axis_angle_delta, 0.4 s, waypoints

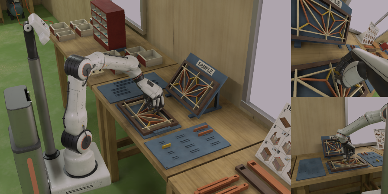R 535 201 42, -4 2 -100, 77 -64 -5, 12, tips 21 50 176, 33 83 178, 9 83 178, -14 57 92, -31 57 82. Base. Camera -160 -1535 1233, 30 80 -51, 93 -36 -2

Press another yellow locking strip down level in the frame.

position: 0.0 -0.1 -0.4; rotation: 0.01 -0.93 0.36 0.1; gripper: 1.1; thumb: 0.0 0.0 0.0; index: 0.0 0.0 0.0; middle: 0.0 0.0 0.0; ring: 0.0 0.0 0.1; little: 0.1 -0.1 0.2
base: 0.0 0.0 0.0
